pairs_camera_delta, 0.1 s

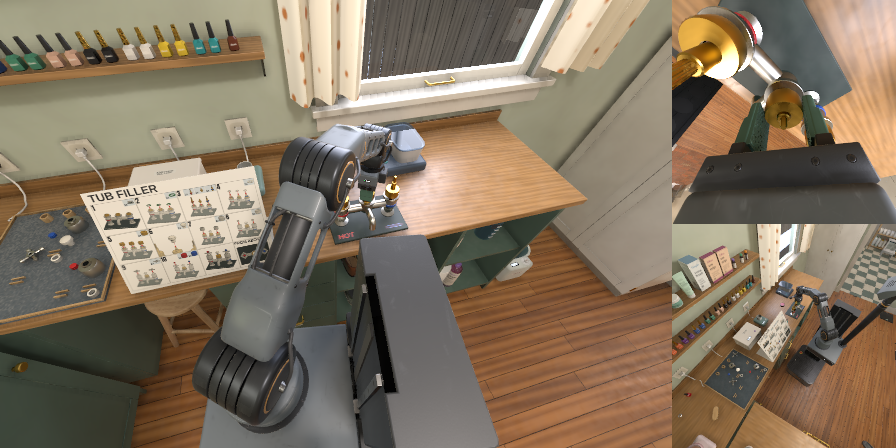R 101 -103 846, 0 62 79, 28 -76 59, 43. Base. Head -95 52. Camera 739, 0 -62 -79

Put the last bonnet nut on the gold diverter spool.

position x=+0 y=+0 z=+0 rotation rx=-0.3 ry=+18.3 rz=+23.3 grip=-10 | base forward=+0 left=+0 turn_left=+0.0 | head pan=+0.1 tilt=+0.0
